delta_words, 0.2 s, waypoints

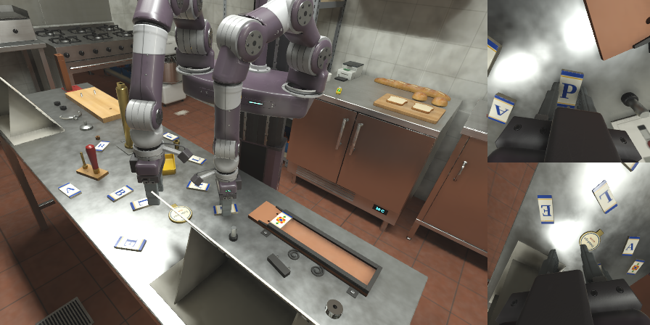R -199 498 578, 0 100 1, -7 -1 100, 43. L -20 624 675, 1 100 1, 21 1 -98, 36. Base. Camera 639, 3 55 83, 100 -6 0

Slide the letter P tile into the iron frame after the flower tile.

R left 16 down 4 away 8 cw 1 L up 11 cw 1 close 6 B500500500
